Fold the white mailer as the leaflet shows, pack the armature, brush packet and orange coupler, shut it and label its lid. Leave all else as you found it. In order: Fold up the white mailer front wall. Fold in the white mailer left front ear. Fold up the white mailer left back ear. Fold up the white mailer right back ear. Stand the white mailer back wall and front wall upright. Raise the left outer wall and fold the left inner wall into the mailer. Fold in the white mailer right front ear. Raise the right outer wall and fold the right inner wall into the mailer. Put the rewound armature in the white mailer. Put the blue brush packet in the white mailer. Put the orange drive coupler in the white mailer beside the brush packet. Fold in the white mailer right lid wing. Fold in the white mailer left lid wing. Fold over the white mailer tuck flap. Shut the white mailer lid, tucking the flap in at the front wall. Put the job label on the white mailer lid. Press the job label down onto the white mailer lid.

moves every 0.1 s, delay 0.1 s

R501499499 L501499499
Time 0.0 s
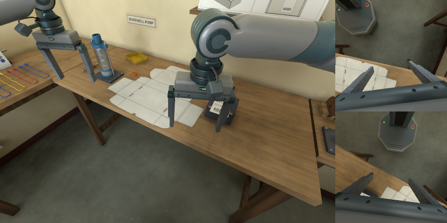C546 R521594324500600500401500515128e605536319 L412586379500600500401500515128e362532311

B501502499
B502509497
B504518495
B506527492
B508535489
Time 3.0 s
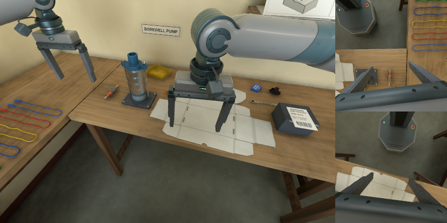C545 R521594324500600500401500515128e605536319 L411586379500600500401500515128e362532311

hold
hold
R501498499 L501497499
R500494499e500497500 L501494499e502496502
R500489499e500491501 L500488499e502490502
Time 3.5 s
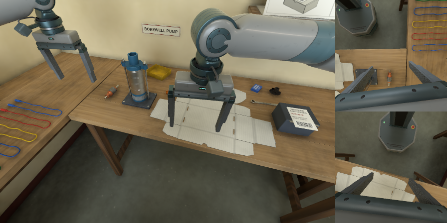C545 R521594324500600500401500515128e605536319 L411586379500600500401500515128e362532311

R501482499e500484501 L501481499e501482502
R501475499e500477501 L501475498e501476502
R501470498e500472500 L501470498e502472502
R501466498e499470500 L501466499e502471502
R501467499e499471500 L501466499e503471502
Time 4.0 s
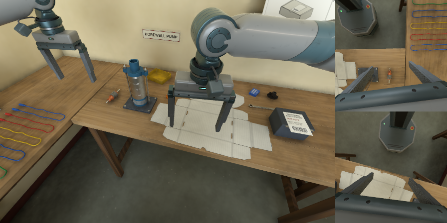C546 R521593324500600500401500515128e605537319 L411586378500600500401500515128e362533311

R501468499e499473500 L501468499e503472503
R501473499e500475500 L501472499e502474502
R501475499e500476501 L501474499e502475502
R501474499e500476501 L501473499e501475502
R501471499e500473501 L501470499e502472502
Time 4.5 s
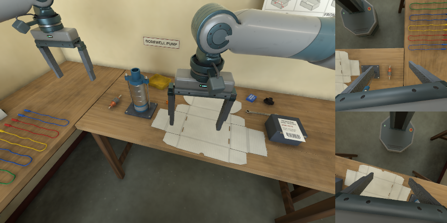C546 R521592324500600500401500515128e605536319 L411584379500600500401500515128e362532311

R501469499e500472500 L501469498e502471502
R501471499e500473500 L501470498e502472502
R501474498e500476501 L501473498e502474502
R500474499e499476501 L501474499e502475502
R500475499e499477501 L501475499e502476502
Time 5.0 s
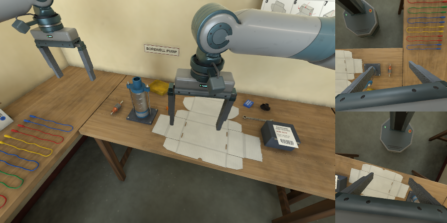C545 R521592324500600500401500515128e605536319 L411584378500600500401500515128e362532311

R501475499e499477501 L501474499e502476502
R501474498e500476500 L501473499e502475502
R501475498e500477501 L501474499e502476502
R501475498e500477501 L501474498e502476502
R501474499e500477501 L501474498e502475502
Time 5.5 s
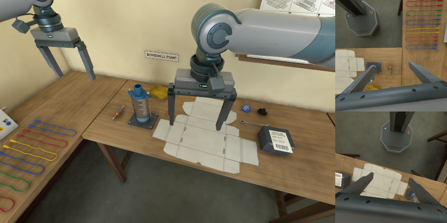C545 R521592323500600500401500515128e605536319 L411584379500600500401500515128e362532310

R501474499e500476501 L501474498e502475502
R501477499e500477501 L501476499e501475502
R501482498e500481501 L501481499e501479502
R501489498 L501488499e501486502
hold
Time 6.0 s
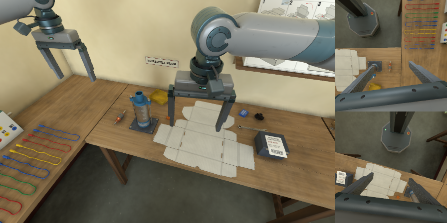C545 R521593324500600500401500515128e605537319 L411586379500600500401500515128e362533310

hold
hold
R502500500500499500460 L503500497500501500460
R509511506501493501460 L517509491500508500460
R516524513502486501460 L533521484500515500460
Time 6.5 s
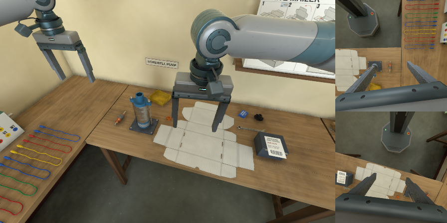C546 R521594324500600500401500515092e605536319 L412587378500600500401500516101e362532310

R523535518503480502460 L546531480500521500460
R525539521503477502479 L552535478500523500460
R526540521504477502500 L552536478500524500460e514507517
R525539521504477502500 L551536477500524500464e516508519
R524539520504477502500 L550536476500524499500e519509521
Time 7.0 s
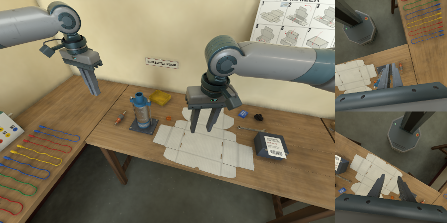C546 R530609332497600503401498486046e614548315 L430600370499600500410500544000e365536314

R524539521504477502500 L551535476500524499500e521511523
R524539521504477502500 L551536477500524499500
R525540521504478502500 L552535477500524500500
R525540521504478502500 L552536477500525500500
R525540521504478502500 L551535477500524500500
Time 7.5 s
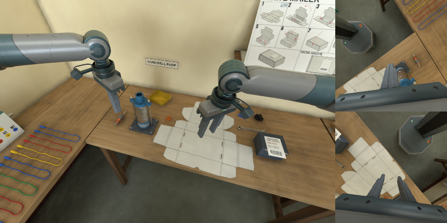C546 R540626341493600506411496455046e624561309 L450616361499600500431500572000e373540324

R525539521504477502500 L551536477500524499500e537516528
R524539521503477502500 L551536477500524499500e538514527
R524539521504477502500 L551536477500524499500
R524539521504477502500 L551536477500524499500
R525539521504477502500 L550535478500524500500
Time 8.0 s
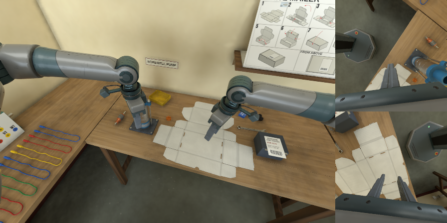C546 R550642350487599507430496428046e631571302 L471631352500600500460500592000e388545335

R524539521504477502500 L550536477500524500500
R524539521504477502500e504516492 L551536477500524499500
R523540521504478502500e501517494 L551536477500524499500
R521543521504481502500e497518497 L550536478500524499500
R517547519503484501500 L550536477500524500500
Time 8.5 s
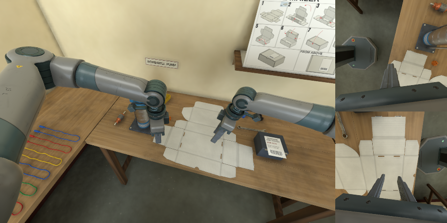C546 R560659359482598506457498410046e633578297 L492646343499600500494500600000e408555344

R510554516 L550536477500524499500
R502556511 L550536478500523499500
R499545506 L549539478501516499500e556528504
R497528502501500500500 L547543478
R499514501 L540549482501503499500
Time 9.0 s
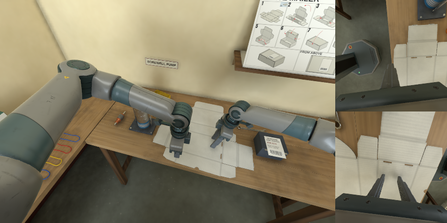C546 R563680364480598506468499405046e629589298 L513662334499600500524500597000e432566348

R499510499 L531553486
R499511499 L518540491
R498513499 L508522495
R499514499
L500501500500500500500
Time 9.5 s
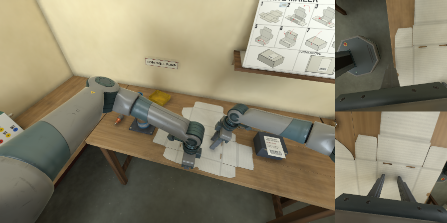C545 R563684366480598507468500405046e628591299 L523679330500600500525500597000e446580347

hold
L500500502
hold
hold
hold
hold
